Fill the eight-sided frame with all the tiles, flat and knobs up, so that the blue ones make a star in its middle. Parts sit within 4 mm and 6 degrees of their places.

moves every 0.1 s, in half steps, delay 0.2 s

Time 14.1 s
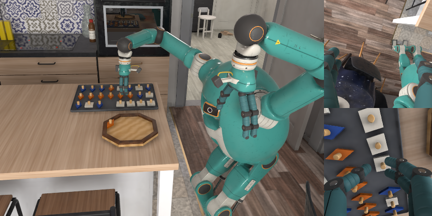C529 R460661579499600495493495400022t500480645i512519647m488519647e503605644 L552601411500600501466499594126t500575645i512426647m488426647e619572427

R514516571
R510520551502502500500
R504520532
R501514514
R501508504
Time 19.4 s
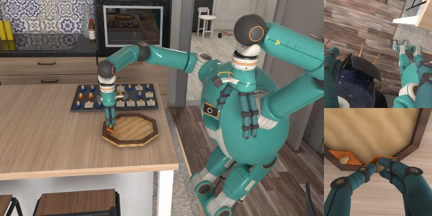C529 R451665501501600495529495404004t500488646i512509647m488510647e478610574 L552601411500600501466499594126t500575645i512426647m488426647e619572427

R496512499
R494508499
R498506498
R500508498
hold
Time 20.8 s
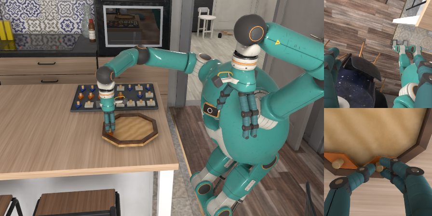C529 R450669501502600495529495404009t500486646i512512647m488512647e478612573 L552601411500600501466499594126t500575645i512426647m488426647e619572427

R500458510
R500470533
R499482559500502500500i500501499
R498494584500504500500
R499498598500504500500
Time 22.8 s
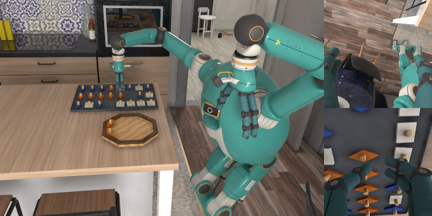C529 R450663591501600495518495402022t500480646i512519646m488519647e504607645 L552601411500600501466499594126t500575645i512426647m488426647e619572427

R499514515
R501508506
R500502502
hold
hold
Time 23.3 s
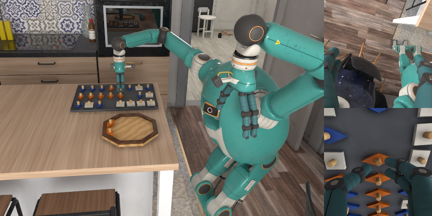C529 R450666596501600495517495402022t500480646i512519646m488519647e506607648 L552601411500600501466499594126t500575645i512426647m488426647e619572427

R500510498t500506499i500497500m500494499
R500520498500500502500i500496500
R500526498t500506500m500494500
R500524500t500505500i500496500m500495500
R500518500t500505500i500496500m500495500
R500510500t500505500i500496500m500495500
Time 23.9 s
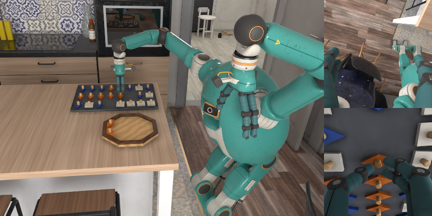C529 R450671595501600495517495402012t500486646i512516646m488513647e506608648 L552601411500600501466499594126t500575645i512426647m488426647e619572427

Rt500501500i500496500m500499500
R500502500t500501500i500499500m500499500
Rt500502499m500498499
hold
R500498500t500503499i500498499
R500484500
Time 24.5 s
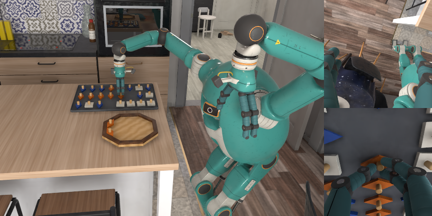C529 R450673595501600495517495402005t500489646i512513647m488510647e506608648 L552601411500600501466499594126t500575645i512426647m488426647e619572427

R500466498
R501452496500498500500
R504448487500496500500
R505460462500488500500
R508478437500480500500
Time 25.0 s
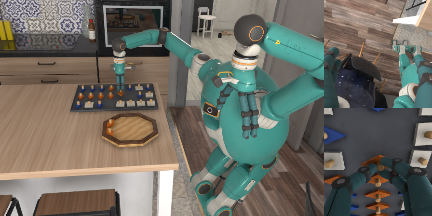C529 R450665594500600495518495402004t500490646i512513646m488509647e506607647 L552601411500600501466499594126t500575645i512426647m488426647e619572427

R512490416500474500500e461492459
R513498402500472500500
R514500397500470500500
R515500399500468500500
R513500400500468500500
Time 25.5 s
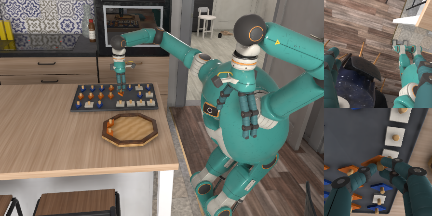C529 R453660573502600495539495408004t500490646i512513646m488509647e495606635 L552601411500600501466499594126t500575645i512426647m488426647e619572427

R513500398500470500500e457498427
R514500397498470500500e462492420
R514500397498468500500
R515502399500468500500
R513498400498468500500
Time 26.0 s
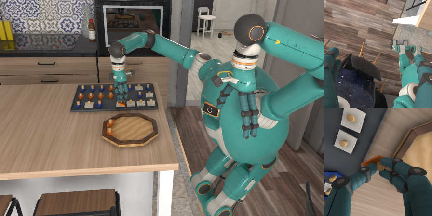C529 R457660545503600496565495424004t500490646i512513646m488509647e483605614 L552601411500600501466500594126t500575645i512426647m488426647e619572427

R514500397498470500500
R514500397498470500500e488498407
R515500399500468500500
R515500399500468502500
R514502404498470502500
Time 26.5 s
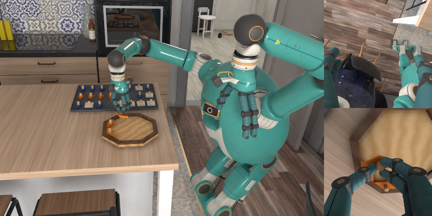C529 R460660517504600497585495447004t500490646i512513646m488509647e478606588 L552601411500600501466500594126t500575645i512426647m488426647e619572427

R513504410498474500500
R510506427498478500500
R508508446498482500500e513500442
R504506469498490500500e508500470
R501504485
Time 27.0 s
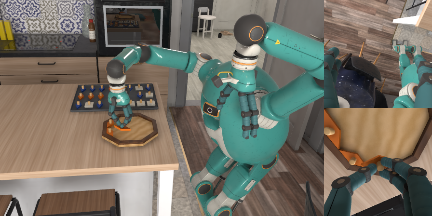C529 R464661493505600498595495470004t500490646i512513646m488509647e481609565 L552601410500600501466499594126t500575645i512426647m488426647e619572427

R501506496500498500500
R500498498
hold
hold
R498506502498502500500
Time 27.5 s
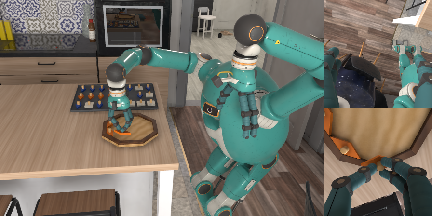C529 R464662490505600498596495474004t500490646i512513646m488509647e481609563 L552601411500600501466499594126t500575645i512426647m488426647e619572427

R497514505
R499518504498500498500
R498520502498500498500
R498520500
R500518500
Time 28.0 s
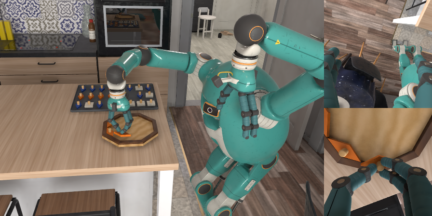C529 R464666490505600496596494473004t500490646i512513646m488509647e480611565 L552601411500600501466499594126t500575645i512426647m488426647e619572427

R500514498
R499508496
R499506496
R500508498
hold
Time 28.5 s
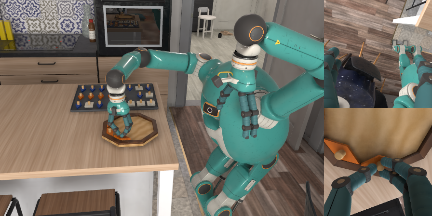C529 R464669490505600495596494473004t500490646i512513646m488509647e480613565 L552601411500600501466499594126t500575645i512426647m488426647e619572427

hold
hold
R500500500t500501500i500499500m500499500
Rt500499500i500499500m500499500
R500502500t500498500i500502500m500502500
R500500500t500497500i500503500m500503500
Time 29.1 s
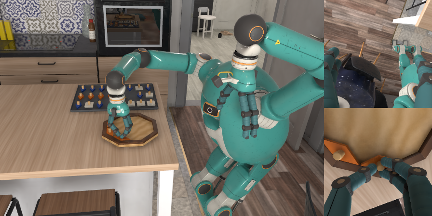C529 R464670490505600496596494473004t500490646i512513647m488509647e480614565 L552601411500600501466499594126t500575645i512426647m488426647e619572427

R500488500t500496500i500505500m500505500
R500476500t500492500i500507500m500508500
R499466504i500504500m500507500
R498462511500502500500
R492470532500506500500e496480533
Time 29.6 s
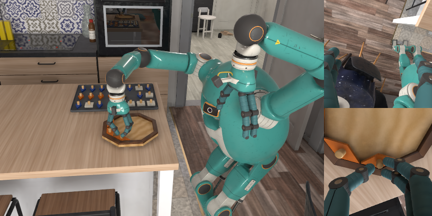C529 R464667490505600496596494473017t500483646i512519647m488515647e480612565 L552601411500600501466499594126t500575645i512426647m488426647e619572427

R485482558500510500500e491480557
R477494582500514500500
R474498597502516500500
R473502601502518498500
R473500601502518500500e500494592
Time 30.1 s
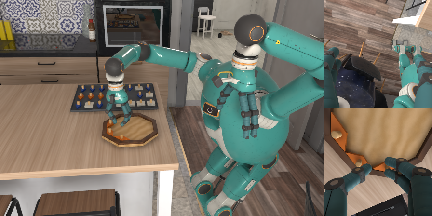C529 R460661504504600495593494465022t500480646i512519647m488519647e478608582 L552601411500600501466499594126t500575645i512426647m488426647e619572427

R473500601502516500500e507494588
R473498601502516500500e513496585
R473500601502518500500e516498580
R473502601502518500500e519500576
R473500601502516500500e523504575
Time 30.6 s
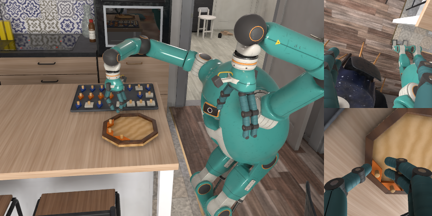C529 R452661533504600495586494450022t500480646i512519647m488519647e480608607 L552601411500600501466499594126t500575645i512426647m488426647e619572427

R473500601502516500500e526500568
R473500601502518500500
R473500601500518500500
R473500601500518500500
R473502599502518500500
